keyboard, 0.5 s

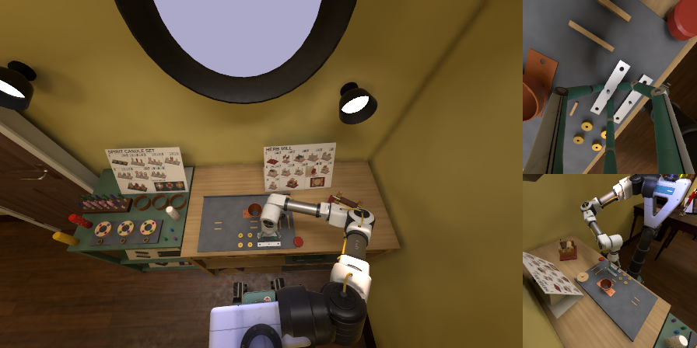R 36 1162 346, 0 100 0, 3 0 -100, 30, tips 0 -19 201, 19 12 200, -19 12 200. Base. Camera 1185, 0 84 54, 100 0 0

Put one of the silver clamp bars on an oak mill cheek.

> x18 thumb 0 14 -5 index -8 -14 -4 middle 8 -14 -5
